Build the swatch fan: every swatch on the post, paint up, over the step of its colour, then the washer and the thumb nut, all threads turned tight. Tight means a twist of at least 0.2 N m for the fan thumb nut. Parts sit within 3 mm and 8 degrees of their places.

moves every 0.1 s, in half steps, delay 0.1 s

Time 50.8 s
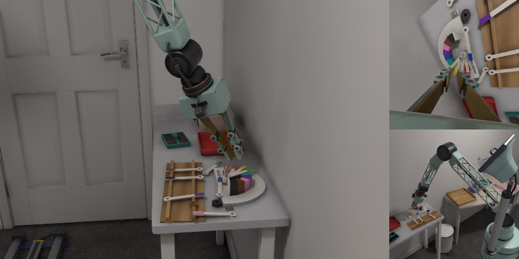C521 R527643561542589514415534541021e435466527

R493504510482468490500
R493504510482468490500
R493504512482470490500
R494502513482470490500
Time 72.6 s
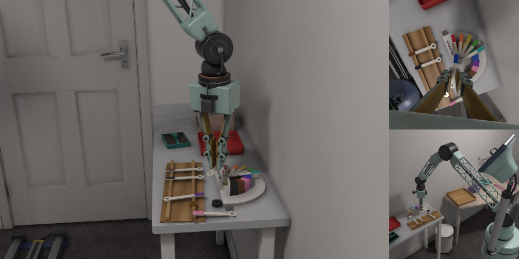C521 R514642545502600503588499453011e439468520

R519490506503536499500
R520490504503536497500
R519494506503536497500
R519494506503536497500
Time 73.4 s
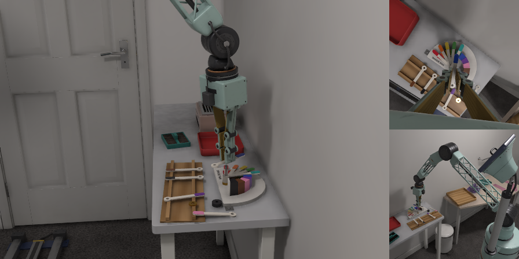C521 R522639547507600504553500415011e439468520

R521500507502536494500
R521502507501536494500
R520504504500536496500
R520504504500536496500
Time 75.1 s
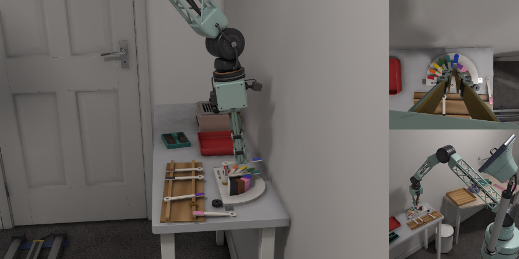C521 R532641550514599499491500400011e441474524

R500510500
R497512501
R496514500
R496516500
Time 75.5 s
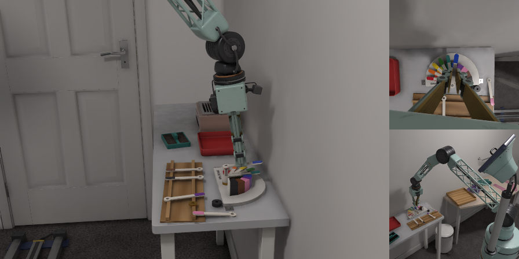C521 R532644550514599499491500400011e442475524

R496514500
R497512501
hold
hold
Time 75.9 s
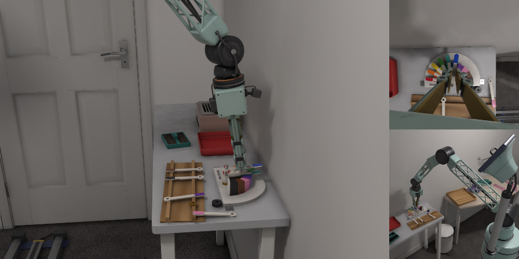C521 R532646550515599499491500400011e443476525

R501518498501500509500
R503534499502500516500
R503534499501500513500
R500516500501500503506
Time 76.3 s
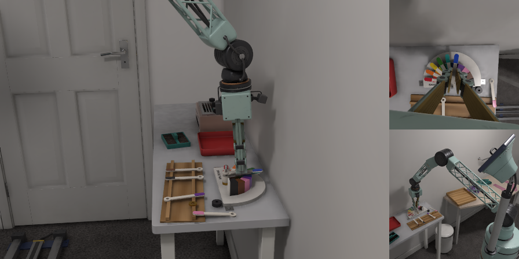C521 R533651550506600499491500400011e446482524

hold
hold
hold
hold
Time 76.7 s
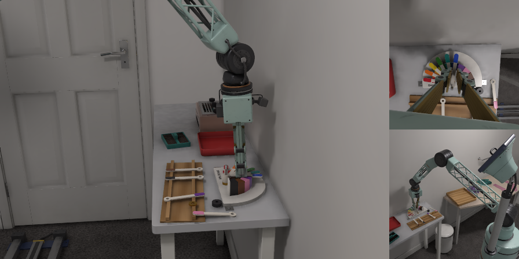C521 R532652550507600499491500400017e447484524

hold
hold
R500490500501500498500
R498478499502498494500
R491462496506496487500
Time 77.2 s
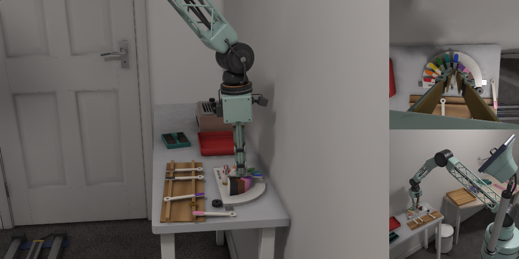C521 R532651550507600500491500400017e447483524

R482454492507494479500
R463452484510490472500
R447458477510490467500
R433472469509490469500
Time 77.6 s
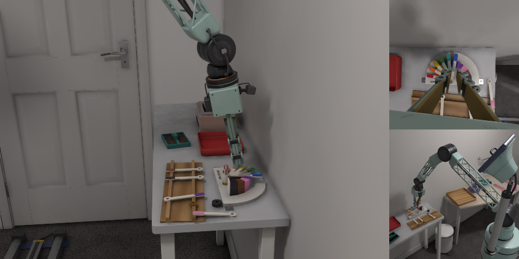C521 R528642548522597506497506400017e439468521

R425486468508490471500
R424500465504490471500
R423508467501492472500
R423518467500492474500
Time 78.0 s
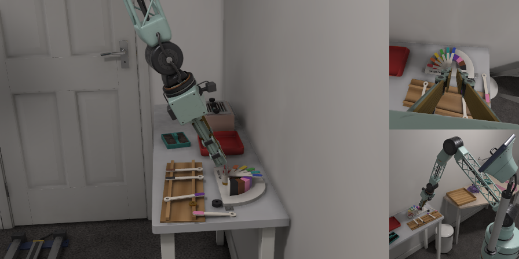C521 R515638542542590513506512401017e430455516

R424526463500492474500
R425532466498492475500
R428538469495492476500
R434542472495492476500
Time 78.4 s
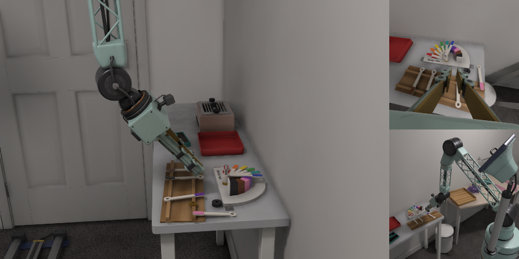C521 R497641534559579517514510402017e434459516

R444544474495492476500
R455544478494494478500
R470538485495496482500
R485528494497498488500
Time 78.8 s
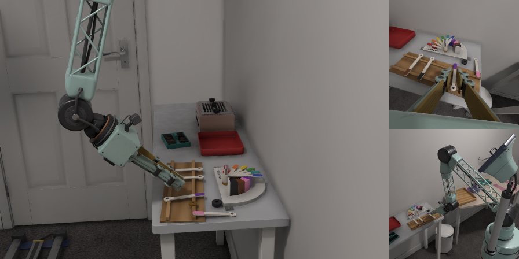C521 R482650527572567518522502402017e446478519

R496516498
hold
hold
hold
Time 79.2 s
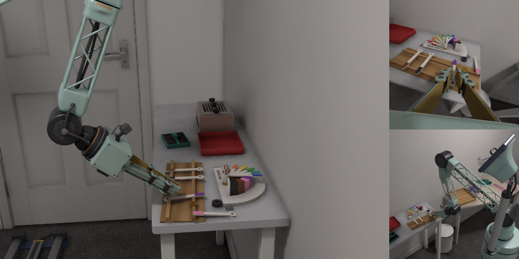C521 R480654526576563518523500403017e450488521

hold
R504510502
R506518502
R506518502
R502510501
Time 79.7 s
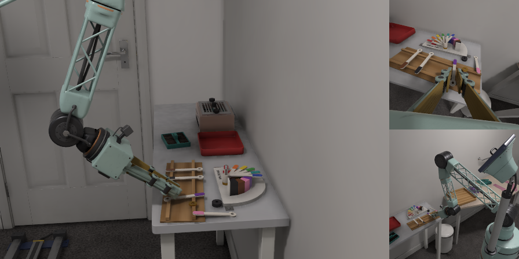C521 R481656526576563518523500403017e451490521

R502506501
hold
hold
R500500500500500500492
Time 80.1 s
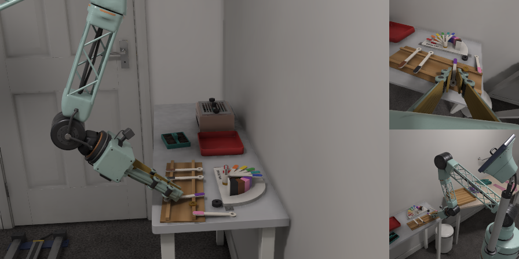C521 R482657526576563518523500403017e452491521

hold
hold
hold
hold
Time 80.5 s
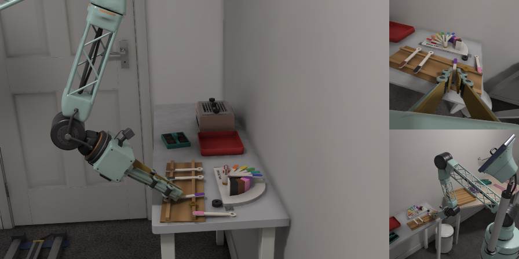C521 R482657526576563518523500403011e452491522

R500500500500500500497
hold
hold
R504488502500502500500
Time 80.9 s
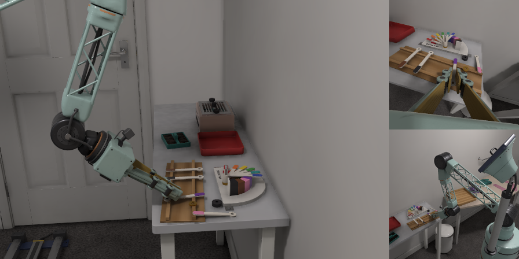C521 R482657526576563518523500403010e452491522

R509474504501506498500
R522460509499514497500
R539450517498520495500
R558446527499528493500
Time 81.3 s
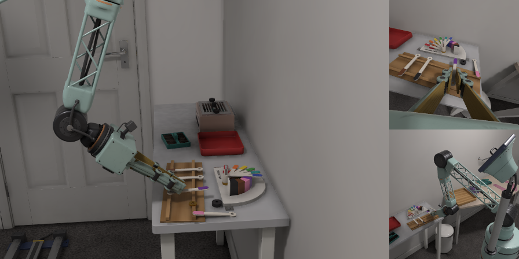C521 R485651528578562513517500401010e448486525

R574448536499534493500
R583458545499538493500
R586466548498538490500
R587478551498538490500
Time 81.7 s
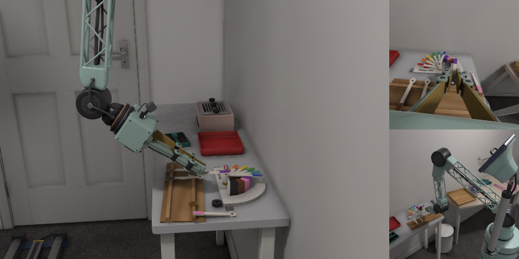C521 R501641536582558495493500400010e436475539

R586486552497536492500
R576494550497534492500
R564506543499530493500
R543512532500520496500
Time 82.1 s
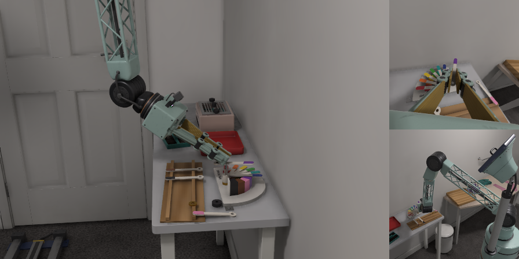C521 R519639546580553473469499405010e430478554

R527510518500512496500
R511506509
hold
hold
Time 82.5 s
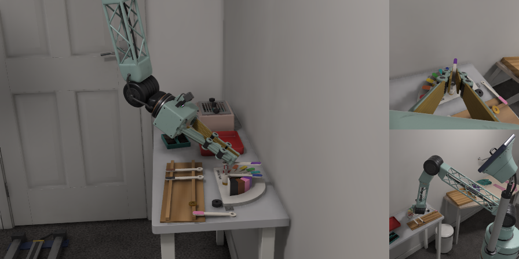C521 R524641550578552466460500408010e430484560

hold
hold
hold
hold
R501506498500498500500
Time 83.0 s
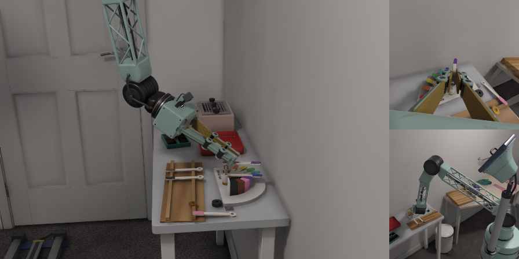C521 R524641550579552467461500408010e430484560

R501510498500496500500
R500512500
R500512500
R497514501
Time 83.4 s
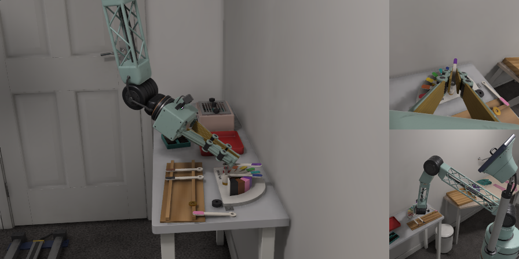C521 R524643549580551468463500407010e431485559

R497516501
R497514503
R497514501
R497508501
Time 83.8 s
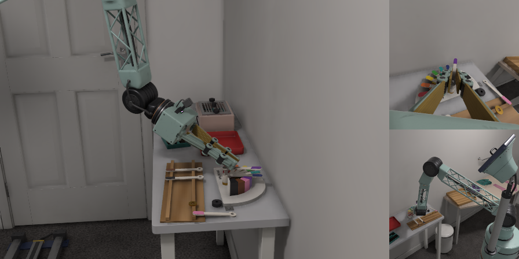C521 R524646550580551468463500407010e432488560

R497504501
hold
hold
R501512498506500516500
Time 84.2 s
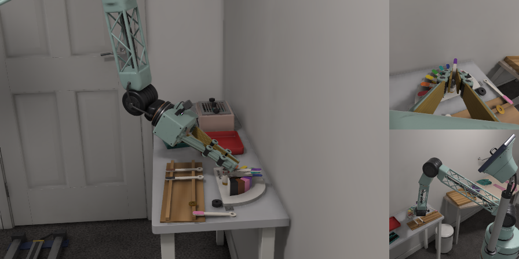C521 R524647550580551468463500407010e432489561

R506522496510500528500
R505516498508500521500
R502510501505498509507
hold
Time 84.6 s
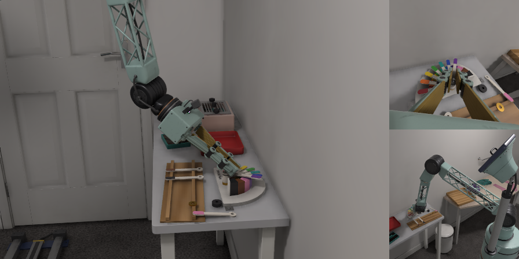C521 R525650549572563470462500407010e433485556

hold
R500498500500500500500
hold
R500500500
hold
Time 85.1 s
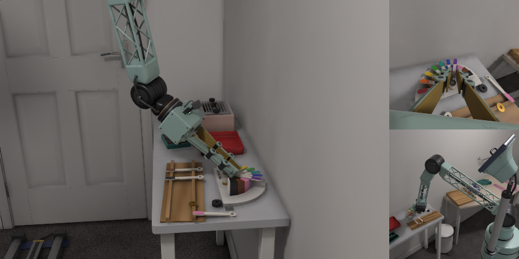C521 R525650549572563471463500407018e433484555

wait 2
R497492501501498503500
R495482502505496504500
R490468502509492508500
R491460501515490515500
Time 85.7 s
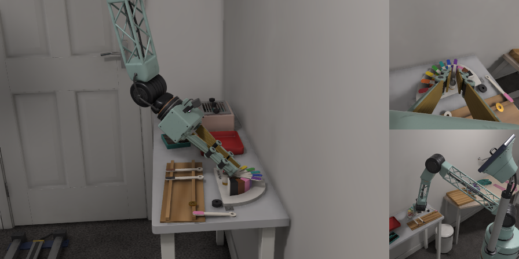C521 R524649549572564473464501407018e433482554

R491452492519486521500
R490450478521482527500
R490458463522482529500
R488470451521482531500
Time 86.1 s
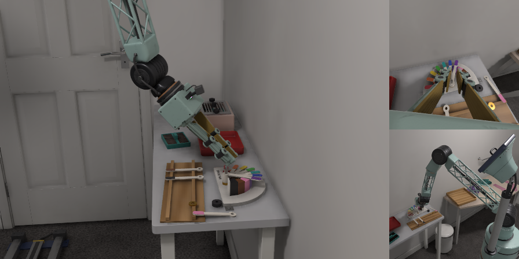C521 R522639548565575488472508404018e429465539

R490488443518482534500
R490504437514482534500
R495514441511482531500
R494520447509484530500
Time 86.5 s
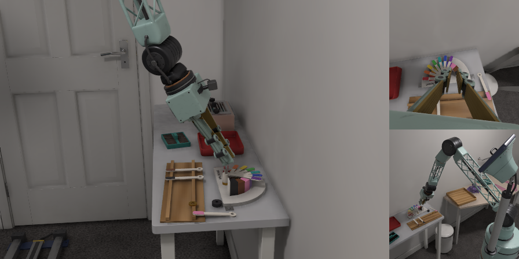C521 R520636537547588504482514403018e430455517

R495524450504484530500
R495532446502484531500
R496536444499482532500
R496540448495480531500
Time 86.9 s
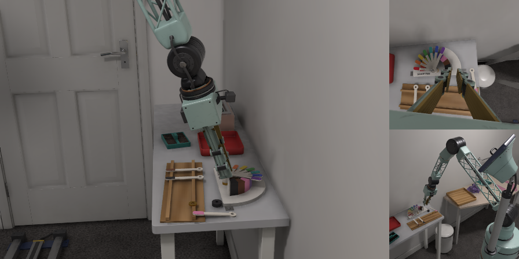C521 R518640527529595511490515402018e437459504

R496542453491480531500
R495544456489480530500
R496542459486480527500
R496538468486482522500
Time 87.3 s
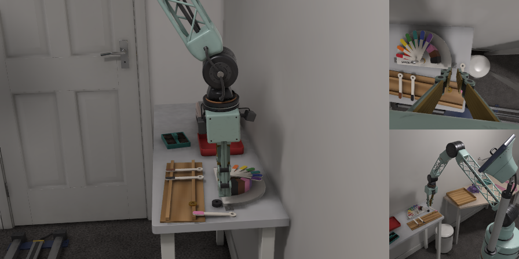C521 R517650514501600509503509400018e446471497

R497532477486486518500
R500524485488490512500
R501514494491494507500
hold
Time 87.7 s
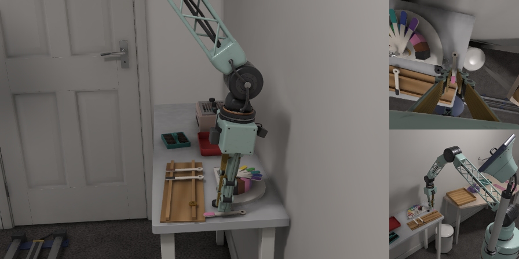C521 R517656509487599501513502401018e453483498

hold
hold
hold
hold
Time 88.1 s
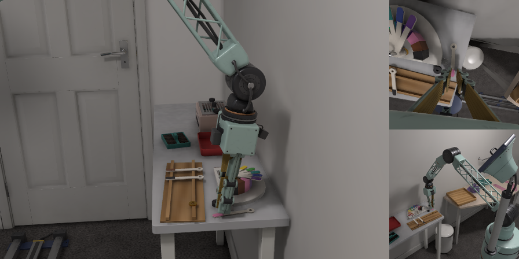C521 R517657508485599497514500401018e453484500

hold
R506500502502498494500
R515500506503496488500
R527496509504494480500
R538494514506494472500
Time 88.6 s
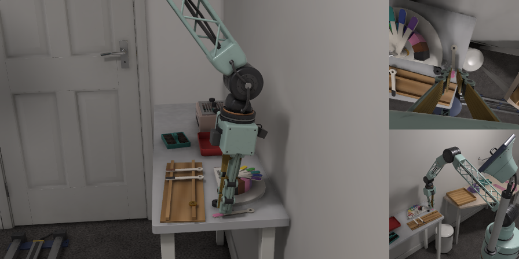C521 R518658509487599498516500401018e452483500

R541494516507492468500
R539498515506492470500
R531498509504494476500
R520498504503496482500
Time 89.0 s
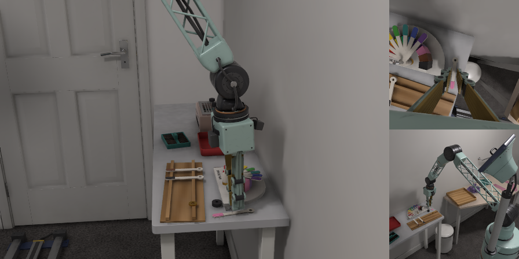C521 R526657512509600502521500402018e450478500

R510500502
hold
hold
hold
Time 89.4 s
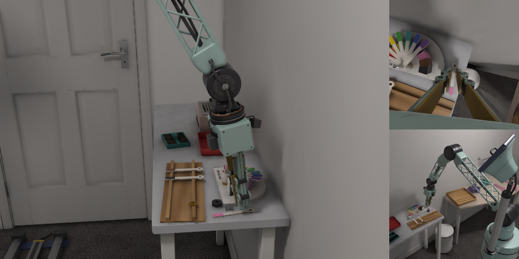C521 R529657513517599504523500403018e449476500

hold
hold
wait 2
R500514500
R502528501
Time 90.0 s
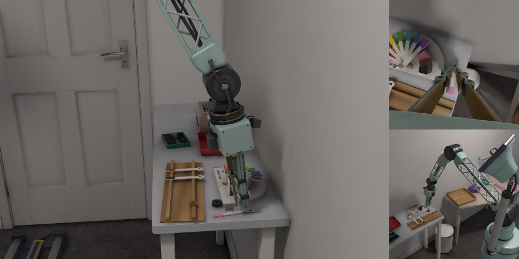C521 R529657513517598504523500403018e449476500

R502528501
R502514501
hold
R500504500
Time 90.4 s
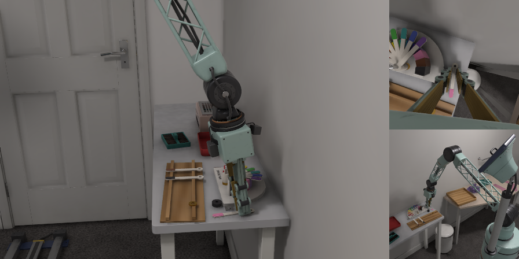C521 R529662513517599504523500403018e451480500

hold
R500502500500500500491
hold
hold
